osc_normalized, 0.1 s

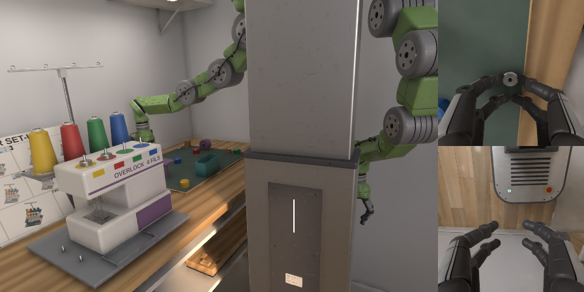R 229 -118 649, 0 0 -100, 0 100 0, 40, tips 18 -28 146, 18 28 147, -18 28 147, -18 -28 147. L 116 771 824, 2 0 -100, 7 100 0, 24, tips 18 18 146, 18 -22 146, -18 -9 143, -18 9 142. Base. Camera -839 -174 1236, 83 48 -27, 48 -87 -7

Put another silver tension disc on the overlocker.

[0.000, 0.000, 0.000, 0.000, 0.000, 0.000, 0.37, 0.000, 0.000, 0.000, 0.000, 0.000, 0.000, 0.000, 0.000, 0.000, 0.000, 0.000, 0.000, 0.002, -0.005, 0.068, 0.010, -0.004, 0.015, 0.86, 0.000, -0.006, -0.005, 0.000, 0.000, 0.000, 0.000, 0.000, 0.000, 0.000, 0.000, 0.000, 0.000, 0.000, 0.000]
